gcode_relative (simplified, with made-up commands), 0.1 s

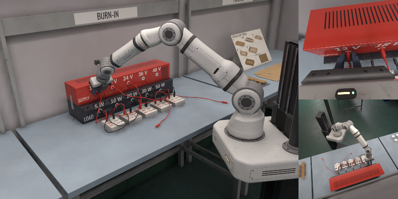R 703 -437 158, 35 -54 -77, -85 -53 0, 23. Base. Camera 547 1020 708, -8 -92 -39, -99 10 -4

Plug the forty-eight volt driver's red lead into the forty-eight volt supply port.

G91 G1 X-5.9 Y8.0 Z12.2
